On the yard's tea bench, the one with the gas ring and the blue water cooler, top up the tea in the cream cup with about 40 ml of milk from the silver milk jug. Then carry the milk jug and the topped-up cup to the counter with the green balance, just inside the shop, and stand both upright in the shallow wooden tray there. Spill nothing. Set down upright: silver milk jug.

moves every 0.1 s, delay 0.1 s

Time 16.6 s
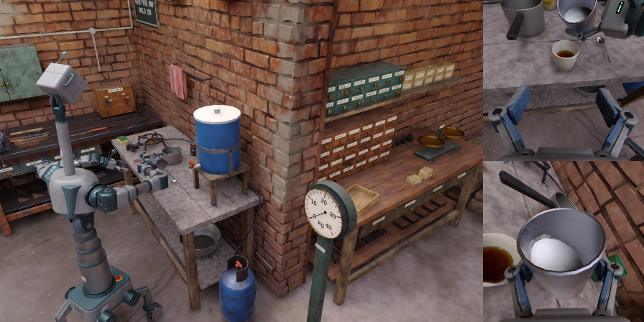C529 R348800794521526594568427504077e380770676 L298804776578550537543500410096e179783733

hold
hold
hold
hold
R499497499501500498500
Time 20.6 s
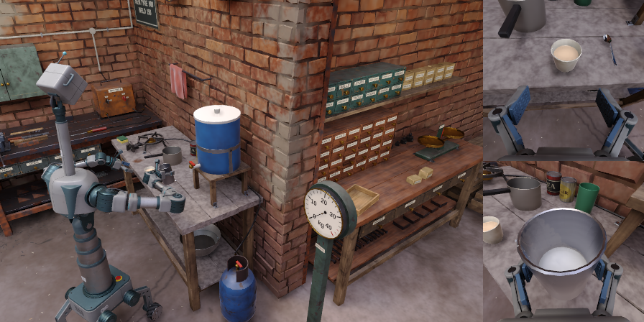C529 R377793739530535589595488472077e411777628 L307807778572558539548499412096e192791739

R516494466501506507500 L524505505497494506500
R511495476501504504500 L517503503498496504500
R505497487501502502500 L508501501499498502500
L501500500500499501500
hold
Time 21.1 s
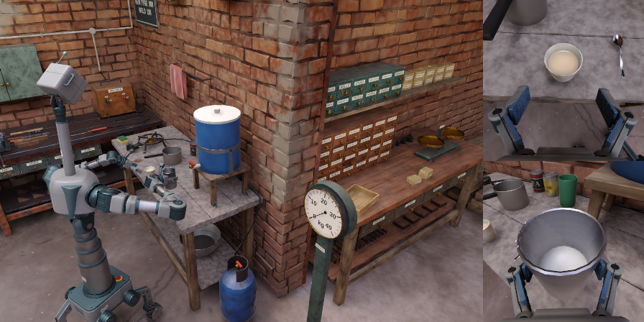C529 R385792724534537586593499464077e414774612 L318810781562567541555500416096e209796743

hold
R499498499
hold
hold
hold
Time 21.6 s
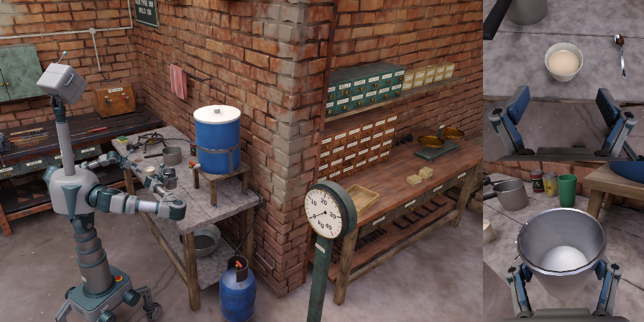C529 R385792724534537586593499464077e414774612 L318810781562567541555500416096e209797743

hold
L503501502
L508506505
L514511510
L518515513
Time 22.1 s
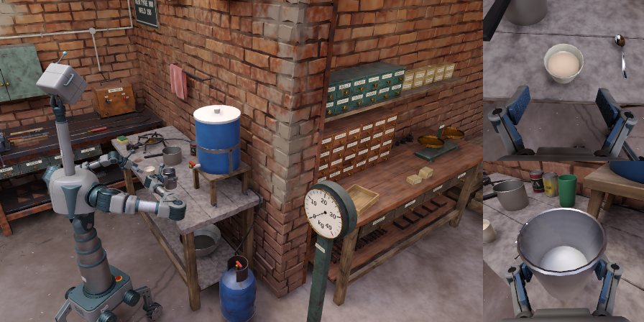C529 R385792724534537586593499464077e414774612 L320812782562567541555500416096e211797744

L519516513
L518514512
L517512511500500499500
L516511510
L512508508500500500500
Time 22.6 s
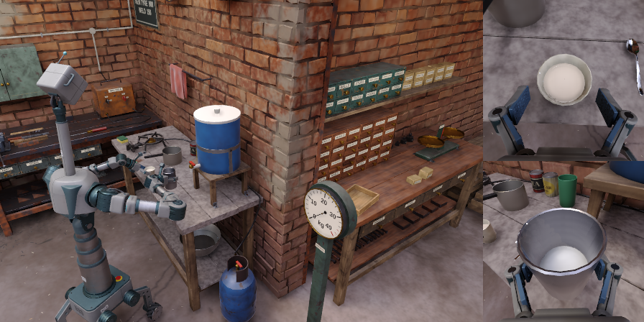C529 R385792724534537586593499464077e414774612 L330821790562567541555500416096e221800744

L509505506
L505502503
hold
hold
L498498499500500500471
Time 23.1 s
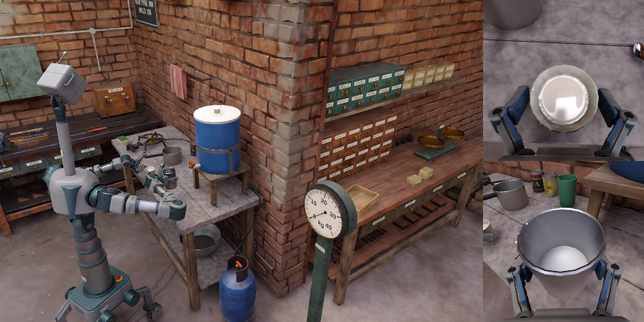C529 R385792724534537586593499464077e414774612 L335824793562567540555500416096e226801744

hold
hold
hold
hold
hold
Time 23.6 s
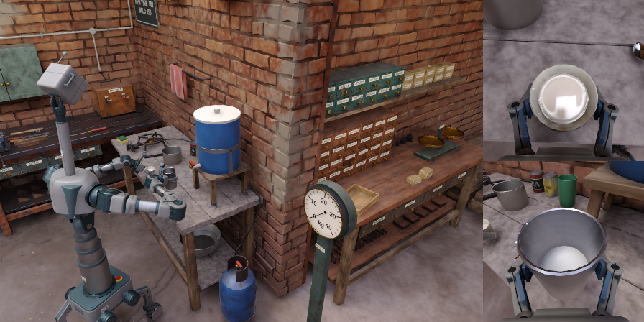C529 R385792724534537586593499464077e414774612 L335824792562567540555500416071e226801744

L499499499500500500494
hold
hold
hold
hold
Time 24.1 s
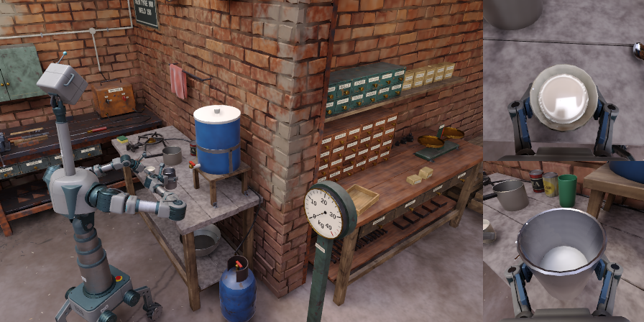C529 R385792724534537586593499464077e414774612 L335824792562567540555500416071e226801744

L499491500
L499482499
L498471497501499499500
L496466491501498499500
L493466481500496500500e500496503
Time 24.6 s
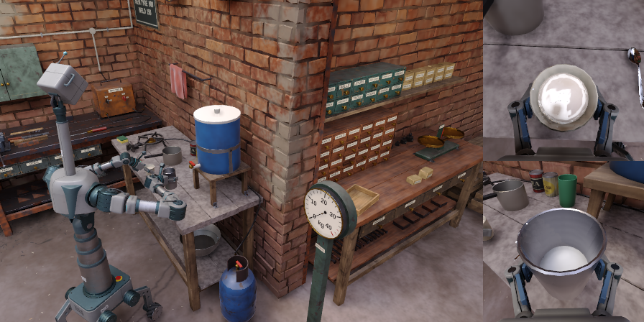C529 R385792724534537586593499464077e414774612 L335818792562567541555500417071e226799746

L490470470500494500500
L487474462500491500500
L485475458500490500500
L485478459500491500500
L487480463500492500500
